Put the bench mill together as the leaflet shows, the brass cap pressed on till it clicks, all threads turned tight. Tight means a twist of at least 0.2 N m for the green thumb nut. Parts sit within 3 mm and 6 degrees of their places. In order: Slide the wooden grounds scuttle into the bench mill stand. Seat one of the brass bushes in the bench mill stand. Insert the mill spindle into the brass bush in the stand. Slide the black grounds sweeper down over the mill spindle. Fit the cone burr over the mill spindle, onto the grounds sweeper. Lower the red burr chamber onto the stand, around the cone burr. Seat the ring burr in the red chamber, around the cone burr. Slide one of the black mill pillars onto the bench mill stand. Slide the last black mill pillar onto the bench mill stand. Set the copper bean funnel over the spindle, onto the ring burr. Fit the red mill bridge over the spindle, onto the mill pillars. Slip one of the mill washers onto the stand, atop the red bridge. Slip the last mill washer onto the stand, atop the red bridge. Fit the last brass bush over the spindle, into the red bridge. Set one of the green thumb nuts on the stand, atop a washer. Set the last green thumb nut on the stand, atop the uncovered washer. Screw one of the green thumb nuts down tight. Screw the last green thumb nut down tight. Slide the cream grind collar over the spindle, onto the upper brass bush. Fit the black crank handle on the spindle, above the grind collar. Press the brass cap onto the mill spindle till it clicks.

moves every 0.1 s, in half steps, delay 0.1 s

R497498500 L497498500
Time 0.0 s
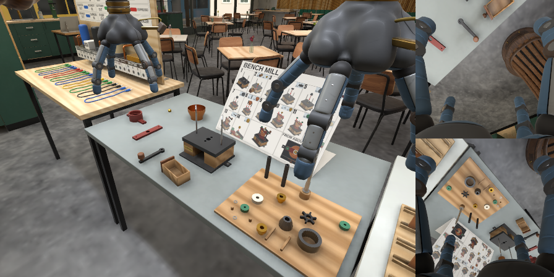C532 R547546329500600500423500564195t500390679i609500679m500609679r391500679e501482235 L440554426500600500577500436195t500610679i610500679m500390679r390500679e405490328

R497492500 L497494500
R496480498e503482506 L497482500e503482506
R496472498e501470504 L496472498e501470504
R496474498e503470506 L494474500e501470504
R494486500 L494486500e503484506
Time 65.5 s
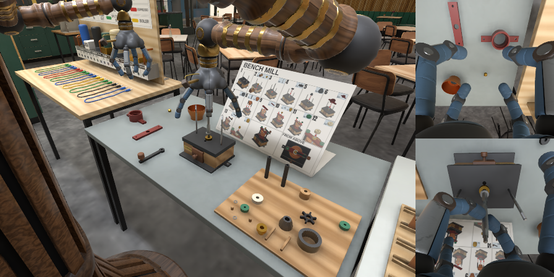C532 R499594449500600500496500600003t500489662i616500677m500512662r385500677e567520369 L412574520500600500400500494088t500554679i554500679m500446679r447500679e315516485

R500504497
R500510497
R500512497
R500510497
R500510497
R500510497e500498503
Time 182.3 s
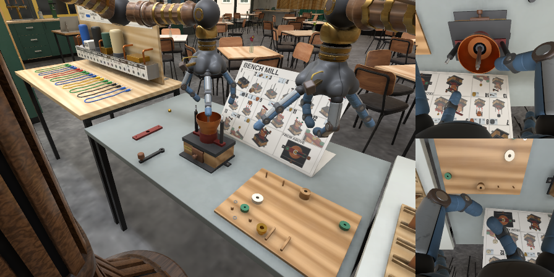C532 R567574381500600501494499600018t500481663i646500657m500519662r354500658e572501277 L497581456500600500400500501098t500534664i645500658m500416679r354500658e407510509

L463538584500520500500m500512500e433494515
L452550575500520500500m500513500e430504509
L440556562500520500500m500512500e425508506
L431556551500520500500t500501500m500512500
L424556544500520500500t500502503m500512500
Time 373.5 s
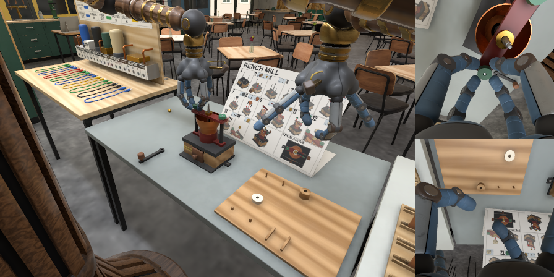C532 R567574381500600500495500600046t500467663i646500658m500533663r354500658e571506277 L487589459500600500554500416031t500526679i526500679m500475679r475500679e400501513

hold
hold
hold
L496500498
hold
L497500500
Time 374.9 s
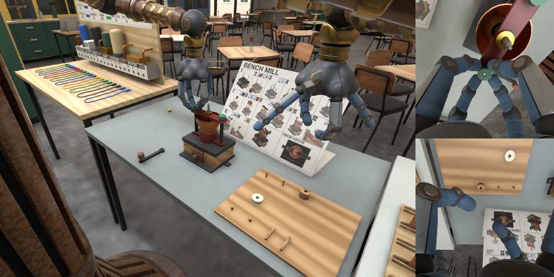C532 R567574381500600500495500600046t500467663i646500658m500533663r354500658e571506277 L487589459500600500554500416022t500520679i521500679m500478680r479500679e400501513

Lt500497498i495500497m500507497r505500497
Lt500493496i491500494m500512494r510500494
hold
L497498500500504500500
L499498499500512500500r509500496e507488502
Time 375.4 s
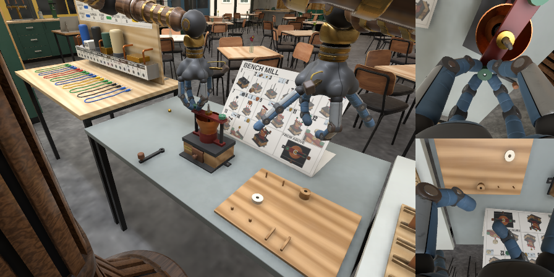C532 R567574381500600500495500600046t500467663i646500658m500533663r354500658e571506277 L487589459500600500553500415020t500520678i520500678m500480679r479500678e400501513

L499498499500530500500
L497498500500548500500
L497498500500570500500t500493497i490501495m501512494r511499495e507474505
L497498500500588500500t500492496i489500494m501513493r512499494
L497498500500596500500t500491496i488501494m501514493r513499494e510464505
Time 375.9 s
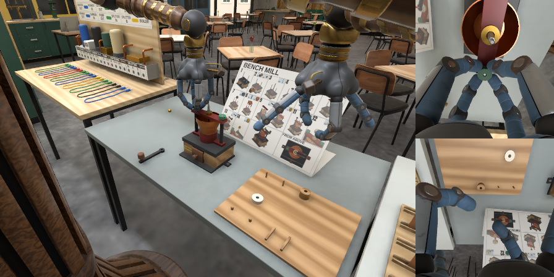C532 R567574381500600500495500600046t500467663i646500658m500533663r354500658e571506277 L487589459500600501501501400020t500519678i519500678m499480679r479500679e402495514

L497498500499596499500e513462502
L497498500499596499500r513499493
L497498500500598500500e514468501
L497498500500598500500
L500498500500596500500e517470498
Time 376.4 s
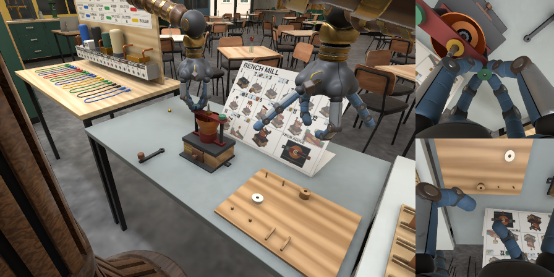C532 R567574381500600500495500600046t500467663i646500658m500533663r354500658e571506277 L487589459500600500421500439020t500519679i519500678m499480679r480500678e405486515

L500498500500596500500
L499498499500598500500e514472498
L499498499500598500500
L500498500500596500500e511472498
L499498499500596500500
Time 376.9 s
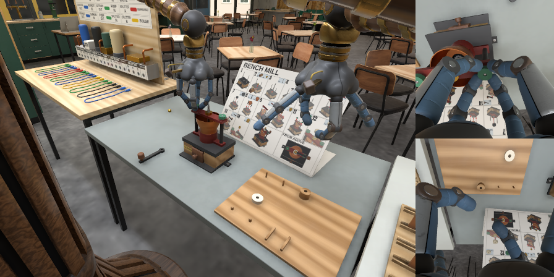C532 R567574381500600500494500600046t500467663i646500658m500533663r354500658e571506277 L487589459500600500404500527020t500520679i519501679m500480679r480501678e409477514

L499498499500596500500e513478496
L499498499500594500500
L499498499499594499500e510476496
L499498499499594499500
L499498499500592500500
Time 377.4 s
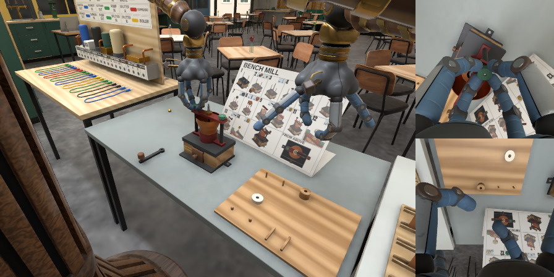C532 R567574381500600500495500600046t500467663i646500658m500533663r354500658e571506277 L487589459500600500462500593020t500520679i520501679m500480679r480501678e412471513

L499498499500592500500e516478494
L499498499500594500500
L499496499500594500500
L499496499500592500500e512484495
L499498499499592499500
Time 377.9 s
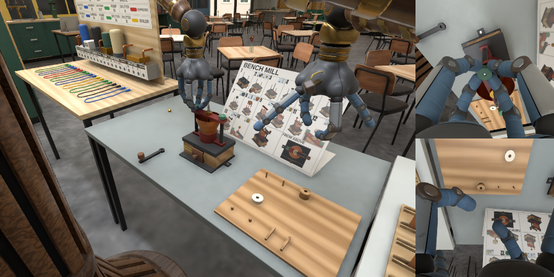C532 R567574381500600500495500600046t500467663i646500658m500533663r354500658e571505277 L487589460500600500548500588020t500519679i520501679m500480679r480500678e415465512

L499498499499592499500e509484495
L499496499500592500500t500490495i487499493m499513493r511500494
L499496499500594500500
L499498499500594500500e507486496
L497498497500592500500
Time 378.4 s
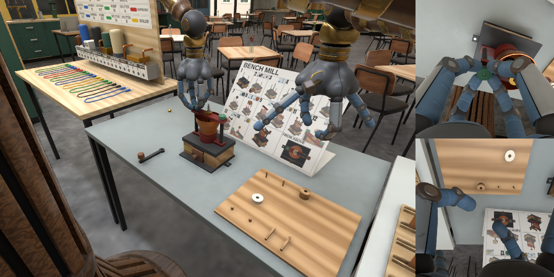C532 R567574381500600500495500600046t500467663i646500658m500533663r354500658e571506277 L487589460500600500598500518020t500519679i520500679m499479679r480500678e417461510

L497496497500592500500e507486496
L497496497499568499500
L496498498499530499500
L496496498500506500500
hold
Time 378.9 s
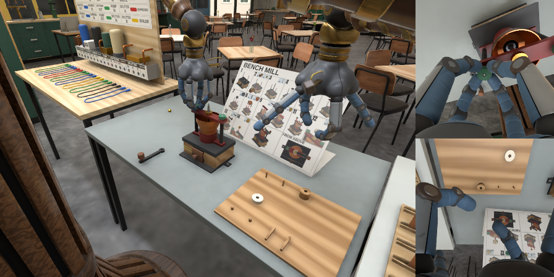C532 R567574381500600500495500600046t500467663i646500658m500533663r354500658e571506277 L487589459500600500595500469020t500519679i520500679m499479679r480500678e418459510

Lt500492495i488501493
Lt500496498i494501497m500507497r505500498
Lt500501500i501500500m500499500r499500500
hold
Lt500501500i501500500m500498500r498500500
Lt500502500i501500500m500498500r498500500
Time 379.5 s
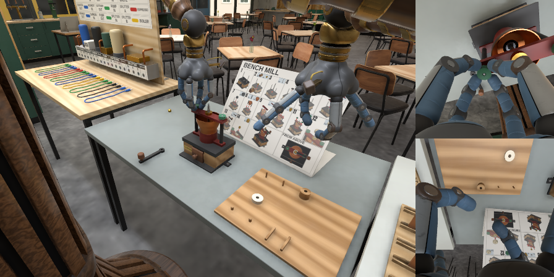C532 R567574381500600500495500600046t500467663i646500658m500533663r354500658e571506277 L487589459500600500595500470024t500521679i522500679m500477680r478500679e418459510

L497500500t500503500i503500500m500497500r496500500
Lt500503500i503500499r498500500
hold
Lt500502499m500499499
Lt500501500r499500500
L496498501500496500500t500501500
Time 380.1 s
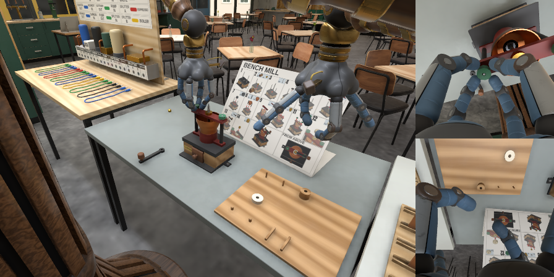C532 R567574381500600500495500600046t500467663i646500658m500533663r354500658e571506277 L487589459500600500595500470030t500525678i525500678m500475679r476500679e418459510

L496498501500488500500
L496500501500470500500e497502503
L496500501500450500500
L496498501500432500500
L497498500501416499500e494514505
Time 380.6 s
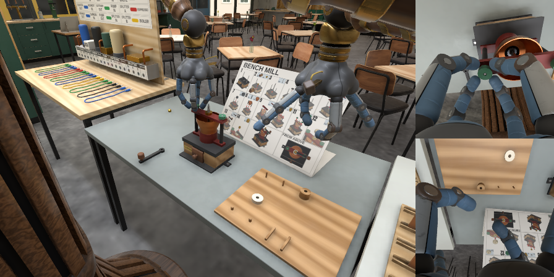C532 R567574381500600500495500600046t500467663i646500658m500533663r354500658e571506277 L487589460500600500600500506031t500525679i525500678m500474679r475500679e417461511

L497498500501406499500e496512504
L499500499499404499500
L499500499499404499500e491522505
L497498500500404500500
L497498500500404500500e497514503
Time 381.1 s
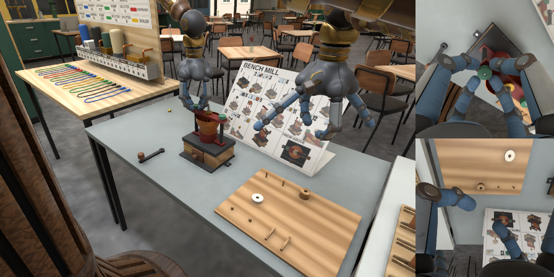C532 R567574381500600500495500600046t500467663i646500658m500533663r354500658e571506277 L487589460500600500556500583031t500525679i525500678m500474679r475500679e414465512

L497500500500404500500
L497500500500404500500
L496500498500404500500e493524504
L497498500500404500500
L497498500500404500500e494522503
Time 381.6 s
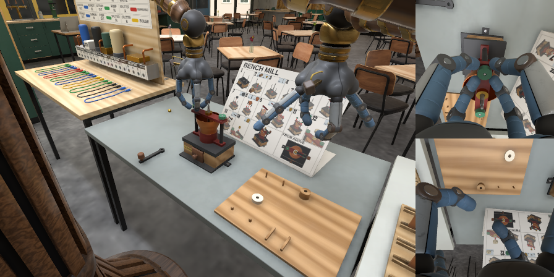C532 R567574381500600500495500600046t500467663i646500658m500533663r354500658e571506277 L487589460500600500468500595031t500525679i525500678m500474679r475500679e411471513

L496500501500404500500
L497500500500406500500e494522503
L499500499500406500500
L497498500500404500500
L496500498500404500500e491528502
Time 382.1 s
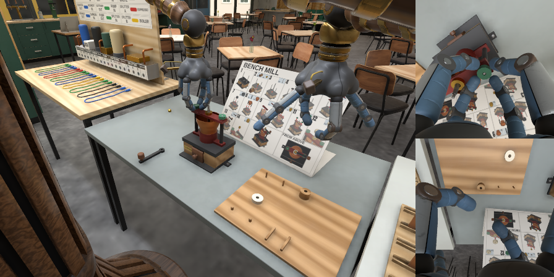C532 R567574381500600500495500600046t500467663i646500658m500533663r354500658e571506277 L487589460500600500405500532031t500525679i525500678m500474679r475500679e408477514

L497498500501404499500
L497498500501404499500e493526501
L497500500500404500500
L497500500499404499500e492528500
L497500500499404499500
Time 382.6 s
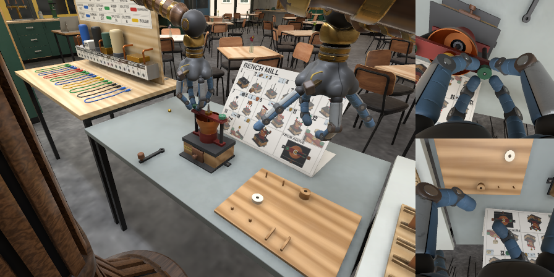C532 R567574381500600500495500600046t500467663i646500658m500533663r354500658e571506277 L487589460500600500417500444031t500525679i525500678m500474679r475500679e405484515

L497500500500404500500
L496500498500404500500e489536499
L497498500501404499500
L497498500501404499500e490532498
L497498500500404500500
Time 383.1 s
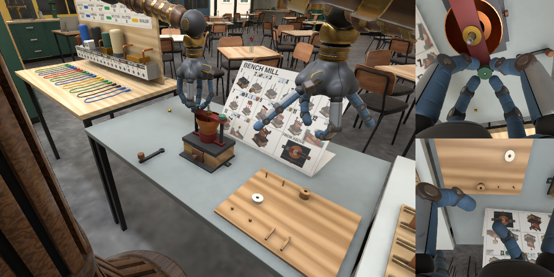C532 R567574381500600500495500600046t500467663i646500658m500533663r354500658e571506277 L487589460500600500495500400031t500525679i525500678m500474679r475500679e402494514

L497500500500406500500e489536497
L496500498500412500500
L497498500501444499500e499520496
L497500500
hold
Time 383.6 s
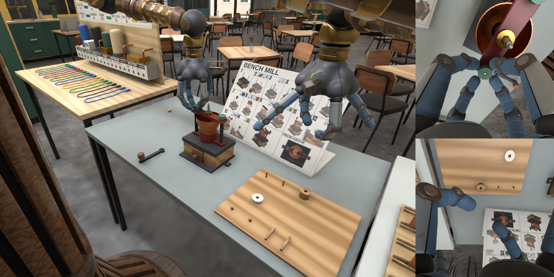C532 R567574381500600500495500600046t500467663i646500658m500533663r354500658e571506277 L487589460500600500554500416031t500525679i525500678m500474679r475500679e400500514

hold
Lt500497500i498500500m500502500r502500500
Lt500495500i496500500m500505500r504500500
Lt500495500r504500500
Li496500500m500505500r505500500
Lt500501500i495500500m500505500r505500500
